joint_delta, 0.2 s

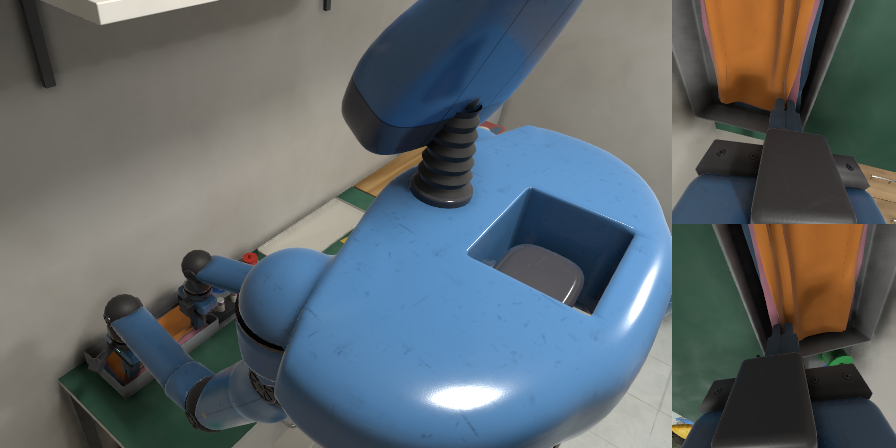R joints -19 34 56 -3 -83 -71, 630 -34 41, 14 0 -99, 99 1 14, 4. L joints -5 28 67 -1 -87 -85, 629 166 42, 14 0 -99, -99 0 -14, 3. Torso joints 676. Base. Camera -191 540 1113, 46 -65 -60, -79 -62 7

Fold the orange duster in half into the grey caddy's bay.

R500500500500500500509 L500499502500499500511 B500500500
